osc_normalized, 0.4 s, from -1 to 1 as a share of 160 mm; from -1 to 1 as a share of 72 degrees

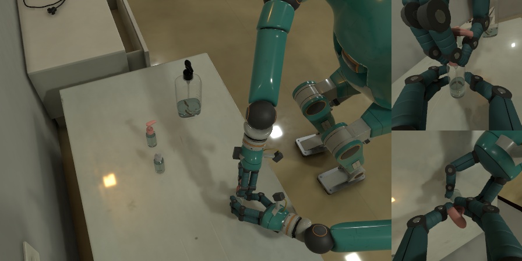R 606 215 545, 24 30 -92, 26 90 36, 7, tips 0 -14 144, 12 4 144, -12 17 147. L 618 228 506, 53 -81 -26, -83 -42 -38, 23, tips 0 20 144, 12 -21 147, -12 -19 147. Camera 886 600 1455, -20 -55 -81, -94 35 0

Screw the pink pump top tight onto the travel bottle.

[0.000, 0.000, 0.000, 0.000, 0.000, 0.000, 1.00, 0.000, 0.000, 0.000, 0.000, 0.008, 0.005, 0.000, -0.003, -0.006, 0.000, 0.000, 0.000, 0.000, 0.000, 0.000, 0.87, 0.000, 0.000, 0.000, 0.000, 0.000, 0.000, 0.000, 0.000, 0.000]
